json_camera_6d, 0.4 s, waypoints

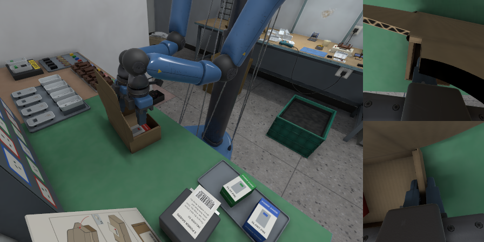R -282 -58 762, -33 83 46, -62 -55 55, 13. L -148 0 619, -8 75 66, -62 -56 55, 0. Base. Camera 542, 6 -74 -67
{"right": {"position": [-0.282, -0.058, 0.762], "rotation": [-0.709, 0.106, -0.697, -0.624, -0.554, 0.551], "gripper": 0.013}, "left": {"position": [-0.148, 0.000, 0.619], "rotation": [-0.779, 0.362, -0.512, -0.621, -0.556, 0.552], "gripper": 0.000}, "base": [0.000, 0.000, 0.000]}

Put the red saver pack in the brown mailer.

{"right": {"position": [-0.282, -0.058, 0.762], "rotation": [-0.709, 0.107, -0.696, -0.624, -0.556, 0.549], "gripper": 0.028}, "left": {"position": [-0.021, 0.055, 0.574], "rotation": [-0.779, 0.365, -0.510, -0.622, -0.555, 0.552], "gripper": 0.000}, "base": [0.000, 0.000, 0.000]}
